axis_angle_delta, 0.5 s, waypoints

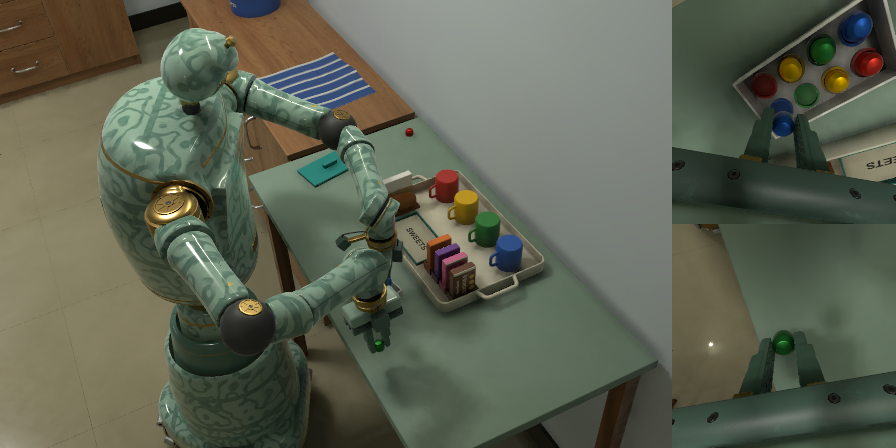R 452 -312 869, 7 -7 -99, 88 47 3, 23. L 465 -122 854, 0 0 -100, 13 99 0, 23. Base. Camera 526 -1292 2110, -10 73 -67, 99 4 -10

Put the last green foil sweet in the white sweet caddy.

right position: 0.0 0.0 0.0; gripper: 2.1
left position: 0.1 -0.1 -2.6; gripper: 2.2
base: 0.0 0.0 0.0
